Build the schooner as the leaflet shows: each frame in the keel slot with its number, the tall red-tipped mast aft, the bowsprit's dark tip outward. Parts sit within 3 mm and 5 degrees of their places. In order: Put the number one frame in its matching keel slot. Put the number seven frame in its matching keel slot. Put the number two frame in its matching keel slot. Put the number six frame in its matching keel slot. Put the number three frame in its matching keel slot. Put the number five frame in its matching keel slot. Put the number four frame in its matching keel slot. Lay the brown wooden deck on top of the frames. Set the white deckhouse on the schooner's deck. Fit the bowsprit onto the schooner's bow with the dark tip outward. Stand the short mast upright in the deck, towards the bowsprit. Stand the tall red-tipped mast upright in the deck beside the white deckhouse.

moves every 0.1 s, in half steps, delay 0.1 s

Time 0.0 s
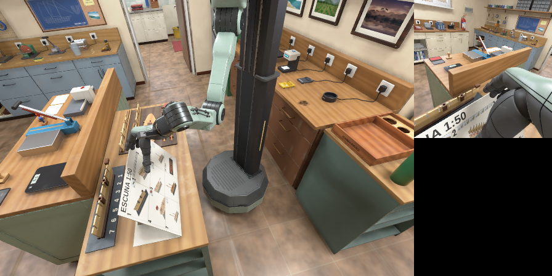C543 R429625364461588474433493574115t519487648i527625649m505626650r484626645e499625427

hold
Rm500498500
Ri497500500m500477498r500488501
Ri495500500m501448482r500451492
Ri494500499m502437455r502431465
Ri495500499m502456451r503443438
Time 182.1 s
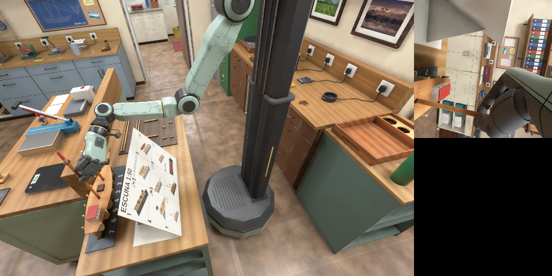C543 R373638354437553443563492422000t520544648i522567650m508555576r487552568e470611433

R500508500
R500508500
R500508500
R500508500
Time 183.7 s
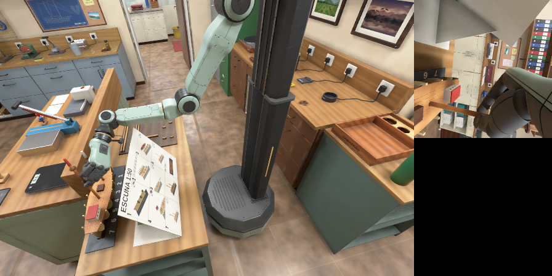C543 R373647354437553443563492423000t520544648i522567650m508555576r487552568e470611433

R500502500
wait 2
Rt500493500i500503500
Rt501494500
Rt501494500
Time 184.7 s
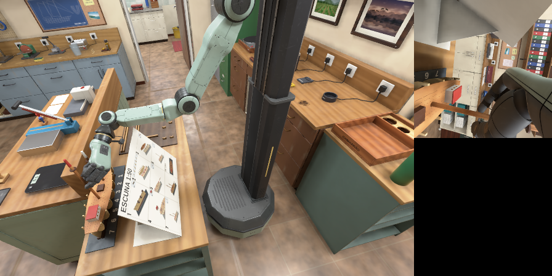C543 R373648354437553443563492423013t519530648i523571650m508555576r486552567e470611433

Ri501503500
Rt499500501i501503500
Ri502503500
Ri502503500
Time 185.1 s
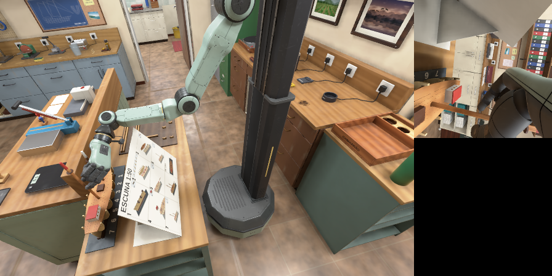C543 R373648354437553443563492423018t518527649i524575650m508555576r486552567e470611433

Ri502503500
Rt502504500i497501500m500498514r501497513
R496500495t502508500i495497500
R496500491i496497500
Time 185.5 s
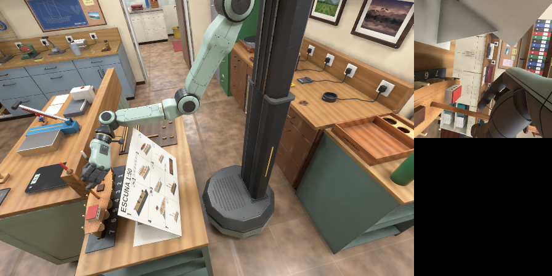C543 R373648354437553443563492423016t519530649i524578650m508552584r487549575e470611433

R497500492t501506500i499496500
Rt500505500i500495500
R500500500t500505500i500495500
Rt499505500i500495500
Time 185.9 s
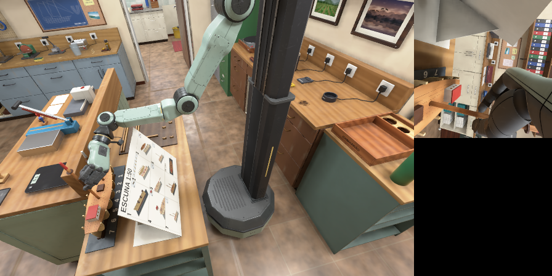C543 R373648353437553443563492423005t520538649i521572650m508552590r487549580e469610432

Rt500505500i501495500
Rt500505500i501495500
Rt500501500i500498500
Rt501506498i501494498m500500499r500500499
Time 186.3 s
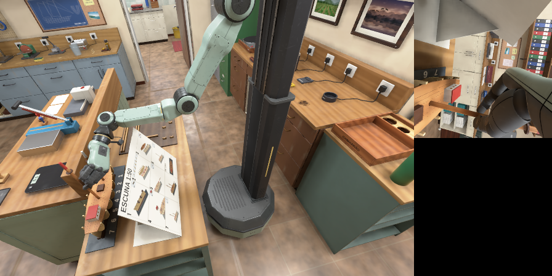C543 R373647353437553443563492423000t519542649i522568651m508552590r487549580e469610432

R500500500t501511496i502489496m500499496r500500496
Rt501515495i502486495
Ri502487495m500500496r500500496
Ri502486495m500500496r500500497
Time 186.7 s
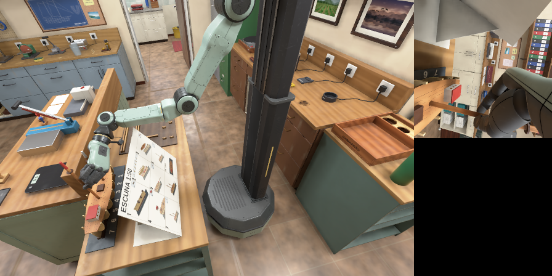C543 R373648353437553443563492423000t519543649i522567650m508552586r487549576e469610432

Rm500500496r500500497
R502500503t502515495m500500496r500500497
R504500505m500500496r500501497
R505500506
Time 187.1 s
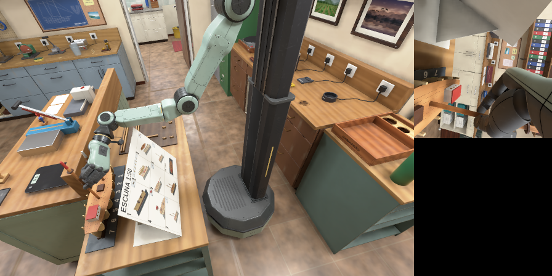C543 R373648353437553443563492423000t519544648i522567650m508552581r487549572e469611432

R505500506t502514496m500500497r500501497
hold
Rm500501498r500501498
hold
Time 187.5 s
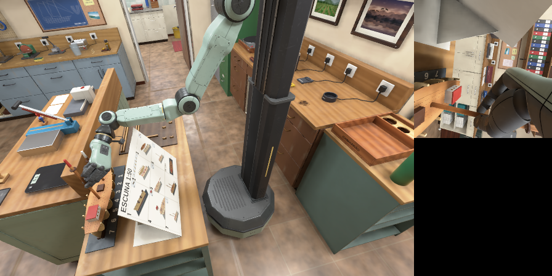C543 R374648354437553443563492423000t519544649i522567650m508553577r487551568e470611433

Rm500502498r499502499
Rt499495500i500503500
Rt500496499
Rt501497499
Rt500495499i499503500
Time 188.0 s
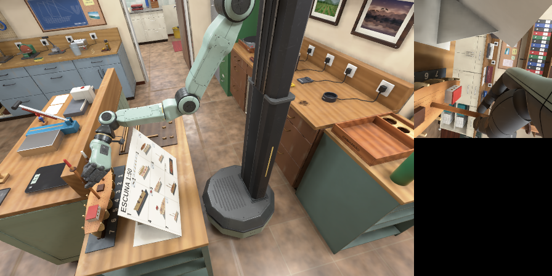C543 R374648354437553443563492423002t519540648i522569650m508555575r486552567e470611433

Rt499491500i501503500
Rt498491501i501503500
Rt498495501i501503500
Ri501503500
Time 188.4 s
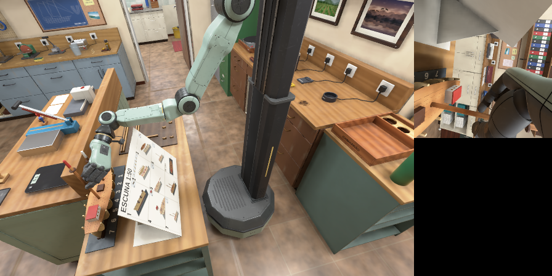C543 R374648354437553443563492423013t518531648i523572650m508555575r486552567e470611433

Ri501503500
Ri502503500
Ri502503500
Ri502503500
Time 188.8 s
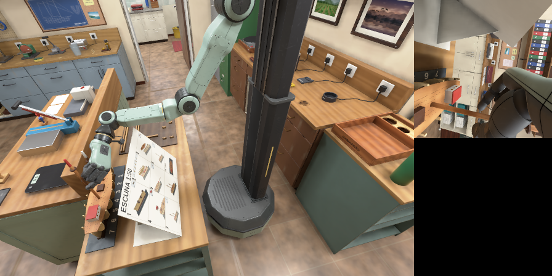C543 R374648354437553443563492423016t517530649i524576650m508554575r486552567e470611433

Ri502503500
Ri501503500
R501498502t502500500i495503500m500498511r501497509
R505490506t502497500i495506500
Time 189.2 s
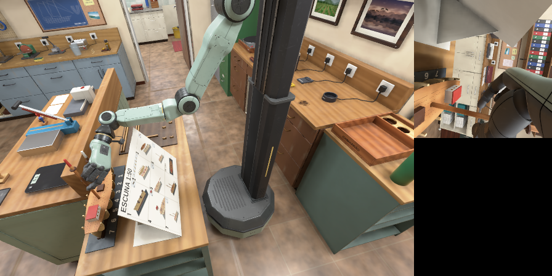C543 R374647354437553443563492423017t517530649i526580650m508554576r486552568e470611433

R511480512t502496500i496505500m500500508r500499508
R519470515i497504500m500500505r500499505
R522464519i498501500
R522458519
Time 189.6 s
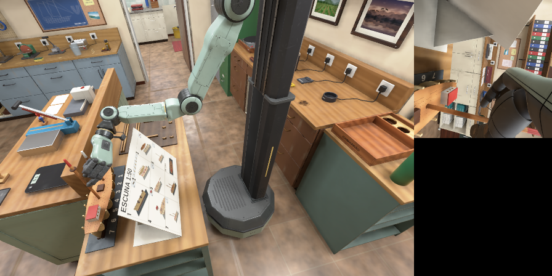C543 R377643357437553444563492422023t519527649i520586650m508552588r486549579e473613434

R519454515
R512462509
R504472505
R501486502
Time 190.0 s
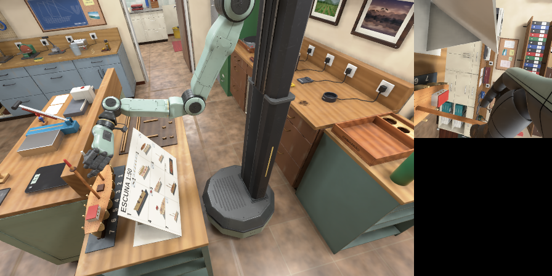C543 R380634360437553444563492423023t519527649i520586650m508552589r487548580e477615436

R500496500
hold
hold
R506490505t500497500i500503500
R516476511t500493500i500506500
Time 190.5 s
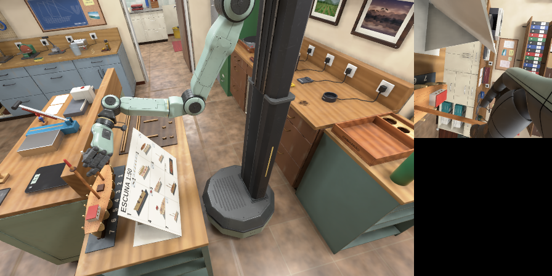C543 R380632360437553443563492423023t519527649i520586650m508552589r487548580e476615436

R526462515t500491500i500509500
R535452519t500493500
R541444521
R544440525
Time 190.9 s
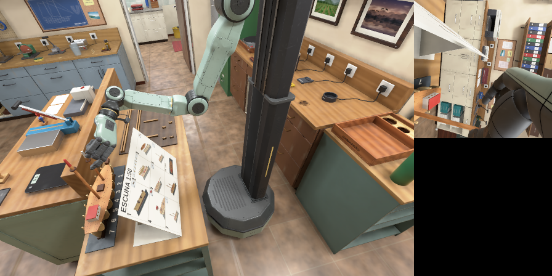C543 R387623364436553444563492422037t519518649i520595650m508552589r487548580e480617438

R544438525
R544440525
R540444523
R535450519
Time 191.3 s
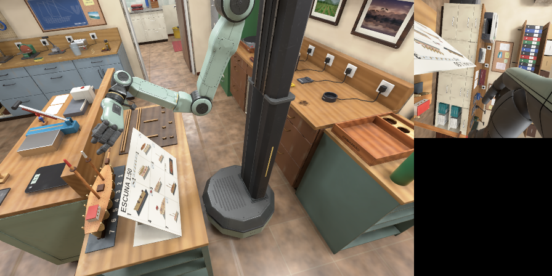C543 R396610370436553444563492422038t519517649i520595650m508552589r487548580e484619440

R526462515
R517476510
R508488504
hold
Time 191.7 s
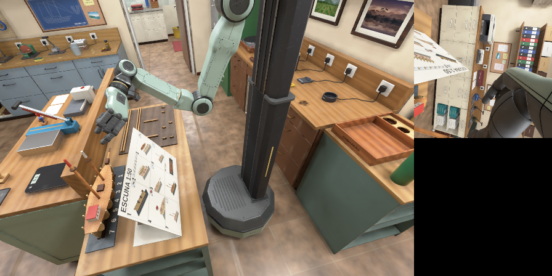C543 R402603373437553444563492422038t519517649i520595650m508552589r487548580e485619441

hold
R500500500
hold
hold
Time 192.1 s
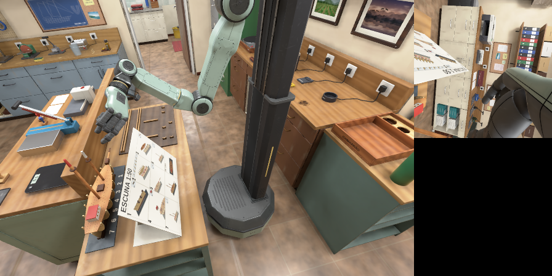C543 R402602373437553443563492423038t519517649i520595650m508552589r487548580e485619441

hold
hold
hold
hold
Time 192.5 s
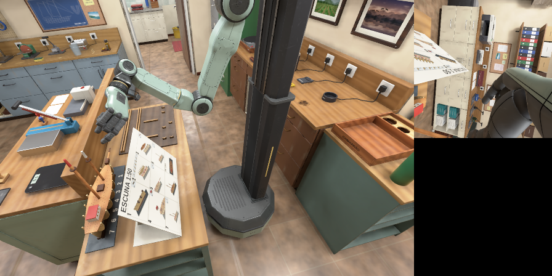C543 R402602373437553443563492423038t519517649i520595650m508552589r487548580e485619441

done
